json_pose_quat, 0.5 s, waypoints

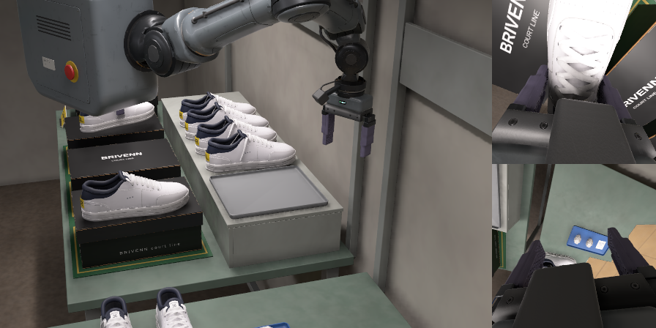R 331 -489 434, 0 0 -100, 0 -100 0, 94. L 447 588 229, 0 1 -100, -14 -99 -1, 72. Base. Camera -806 -1258 1004, 66 63 -42, 69 -72 0
{"right": {"position": [0.331, -0.489, 0.434], "rotation": [0.000, 1.000, 0.000, 0.000], "gripper": 0.094}, "left": {"position": [0.447, 0.588, 0.229], "rotation": [0.004, -0.997, 0.071, 0.000], "gripper": 0.072}, "base": [0.000, 0.000, 0.000]}

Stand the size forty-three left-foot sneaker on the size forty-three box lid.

{"right": {"position": [0.331, -0.489, 0.435]}, "left": {"position": [0.381, 0.496, 0.220], "rotation": [-0.001, -0.978, 0.207, 0.000], "gripper": 0.060}}
